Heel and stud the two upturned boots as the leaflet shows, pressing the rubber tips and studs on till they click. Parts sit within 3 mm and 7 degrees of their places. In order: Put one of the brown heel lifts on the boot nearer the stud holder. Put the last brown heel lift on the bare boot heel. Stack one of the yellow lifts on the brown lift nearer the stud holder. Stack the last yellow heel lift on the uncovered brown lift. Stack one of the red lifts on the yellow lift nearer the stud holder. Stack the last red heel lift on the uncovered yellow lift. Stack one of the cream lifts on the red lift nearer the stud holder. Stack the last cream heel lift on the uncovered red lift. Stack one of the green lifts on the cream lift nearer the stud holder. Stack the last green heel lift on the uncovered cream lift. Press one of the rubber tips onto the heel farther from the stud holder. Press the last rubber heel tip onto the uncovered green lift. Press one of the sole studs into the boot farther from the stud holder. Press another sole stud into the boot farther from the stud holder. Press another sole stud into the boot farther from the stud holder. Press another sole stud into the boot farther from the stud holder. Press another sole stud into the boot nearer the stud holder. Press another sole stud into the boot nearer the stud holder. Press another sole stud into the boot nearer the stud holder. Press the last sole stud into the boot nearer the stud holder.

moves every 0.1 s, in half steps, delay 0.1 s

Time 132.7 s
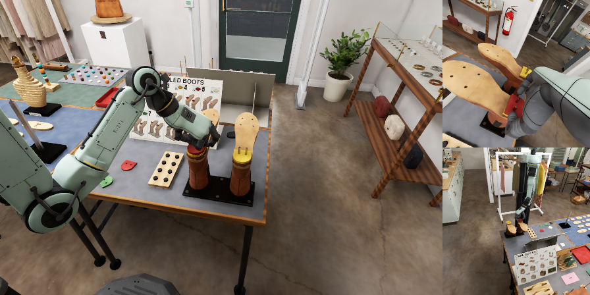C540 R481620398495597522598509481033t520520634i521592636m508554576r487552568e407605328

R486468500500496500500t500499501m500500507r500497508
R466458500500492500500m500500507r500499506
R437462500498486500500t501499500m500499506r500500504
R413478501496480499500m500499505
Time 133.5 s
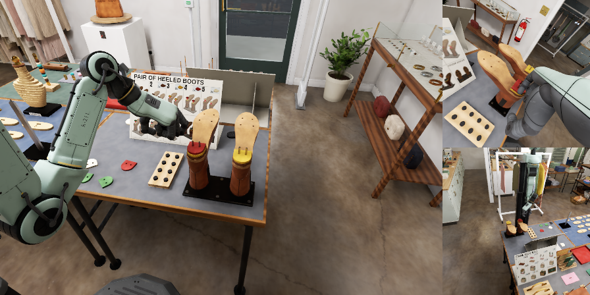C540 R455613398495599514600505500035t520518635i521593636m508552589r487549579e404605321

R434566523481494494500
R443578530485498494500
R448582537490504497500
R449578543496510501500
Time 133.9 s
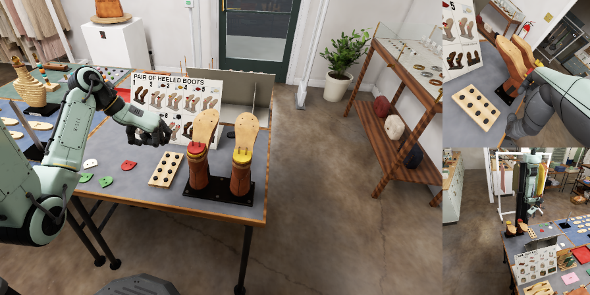C540 R442628403501600501600499503035t520518635i521593636m508552589r487549580e405605318

R447574545500514502500
R442570546506516501500
R435564545512518500500
R429558544516520500500
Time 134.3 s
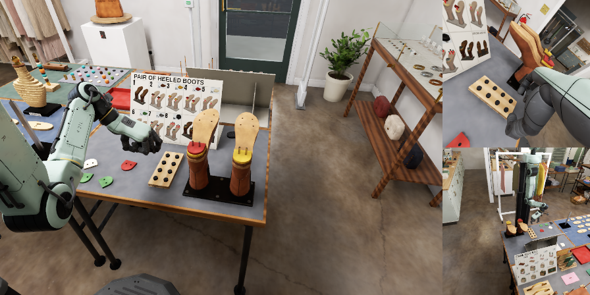C540 R429644413501600503600499491035t520518635i521593636m508552590r487549580e406605325

R425552544518520500500
R423548544518520500500
R427548542514520500500
R435552539508518501500
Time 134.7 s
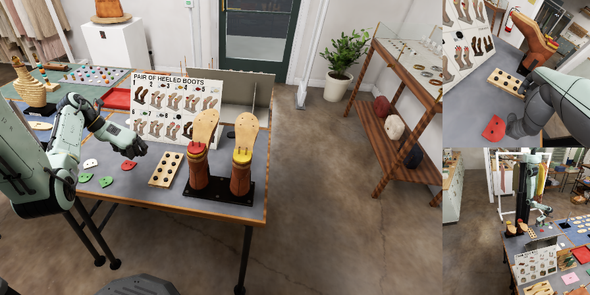C540 R413656423505599515597499475035t520518635i521593636m508552590r487549580e403604334

R455546528502514502500
R478534515500506502500
R493522505
R498512500500500502500
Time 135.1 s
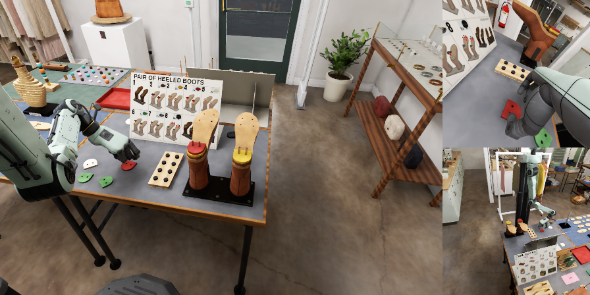C540 R405665429507598517594499467035t520518635i521593636m508552590r487549580e399603344

hold
hold
hold
R500518500
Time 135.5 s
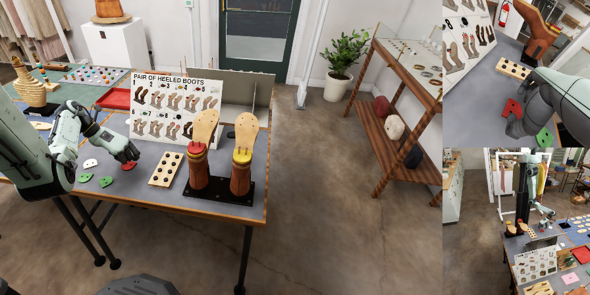C540 R404666429506598517594500467035t520518635i521593636m508552590r487549580e399603344

R500536500
R500538500
R500532500
R500526500
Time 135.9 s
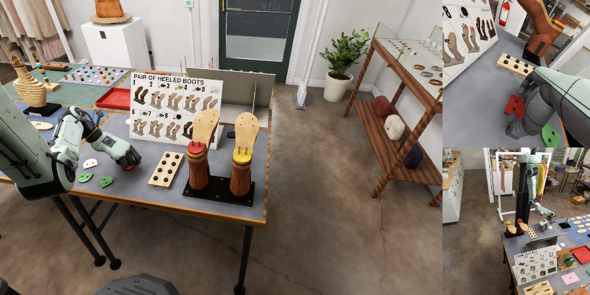C540 R404673429506598517594500467035t520518635i521593636m508552590r487549580e399603345

R500520500
R500510498
hold
Rt501504495i501497495
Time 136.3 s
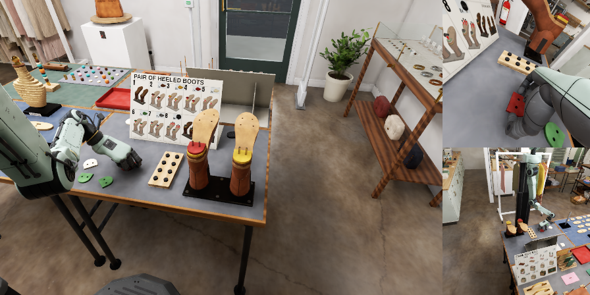C540 R404675429506598517594500467035t521519634i521593636m508552590r487549580e398602346

Rt501505494i501496494
Ri501496495
Rt500500502i500499501
Rt499502503i500495502m500500497r500500497
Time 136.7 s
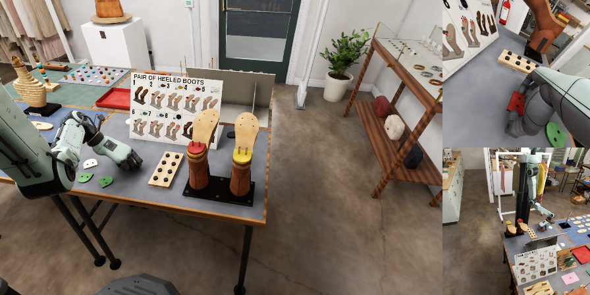C540 R404676429506598517594500467030t522523629i521592631m508552590r487549580e398603346

Rt500506502i501492501m500499496r500500496
Rt500507500i501492499
Rt500508498i501492497m500500496r500500497
Rt500504498i500496498m500500496r500500497
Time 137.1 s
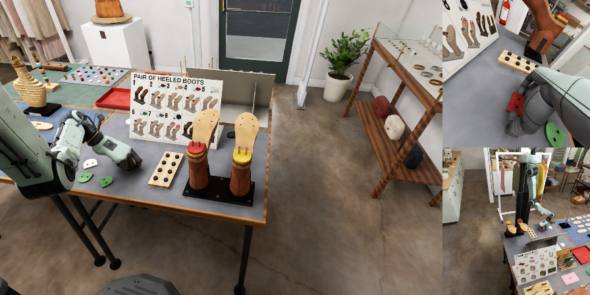C540 R404676429506598517594500467030t521522632i521590634m508551586r487549576e398602346

Rt500503499i500497499m500500496r500500497
Rm500501497r500501498
hold
R500498500m500501500
R500496500
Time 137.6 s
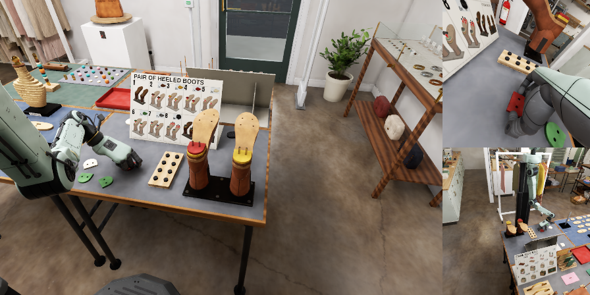C540 R404676429506598517594500467031t521522631i521590633m508553581r487549572e398602346

R500494500
R500488500m500500501r500500501
R500482500
R506468497t501504499r500501500
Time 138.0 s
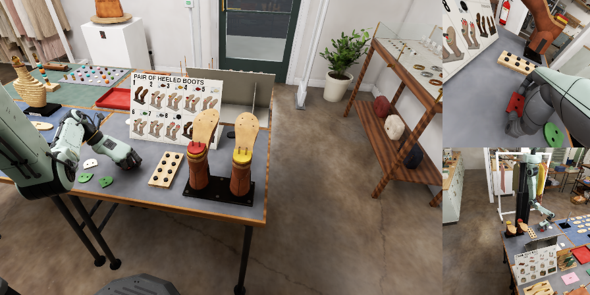C540 R404674429506598517594500467030t521522632i521590633m508553581r487550572e399603345

R513450492500496500500t501505499i501496499m500500499r500501499
R530436482500492500500m500500498r500501498
R548430467500486500500t500506498i501495498m500500497r500500497
R563428457496482501500t500507498i500494498m500501497r500500497
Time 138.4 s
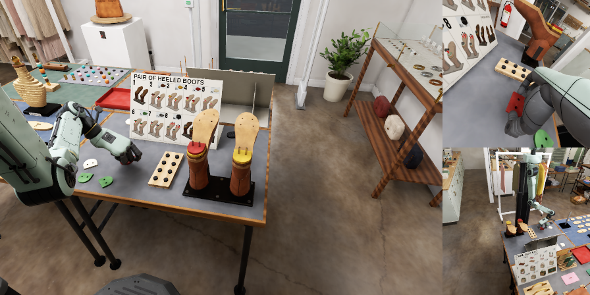C540 R407664427505598517595500470030t521523632i522590633m508553581r487551572e401604340

R570430452492480501500m500501497r500501498
R570432452490478501500i501494498r500501498
R568434453486478500500m500500498
R566432453484478498500
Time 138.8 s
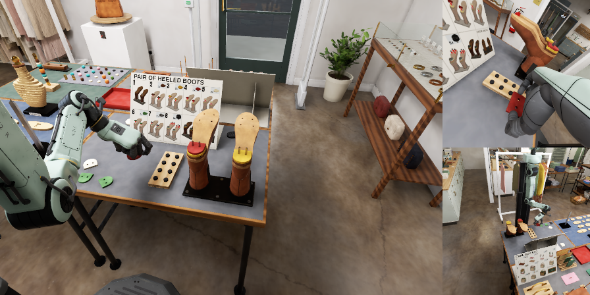C540 R422648417501599513599501485030t521523631i522589632m508554577r487551569e405605326

R567428455486478498500
R565424457488480498500
R563422459492480497500
R564420463494480499500
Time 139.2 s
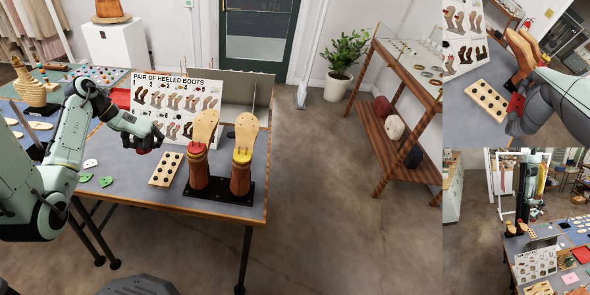C540 R436633406499600503600501502030t521523632i522589632m508554576r487551568e406605319

R564420465498484498500
R571426470500488498500
R579432473502492498500
R586444479506500497500
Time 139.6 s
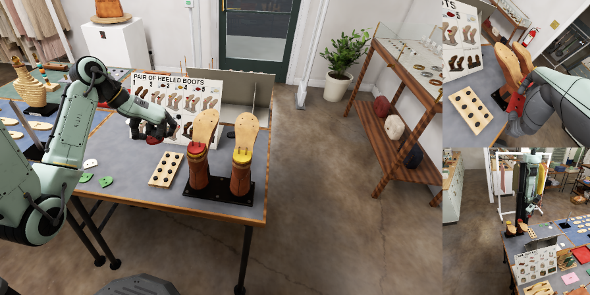C540 R450615399499600501599501515030t521523632i522589632m508554576r487551568e404605320

R591460484510508499500
R597474487512512500500
R604486490514518498500
R608496492516522498500t502508498
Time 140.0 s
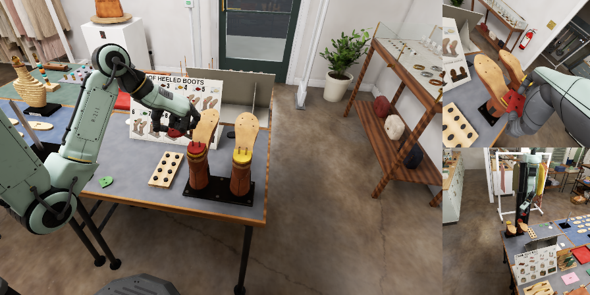C540 R470606395498600508599501511030t521523632i522589632m508554576r487551568e407605328

R608502492516524498500
R608508490514524498500
R608512490510522497500
R606516490508520497500
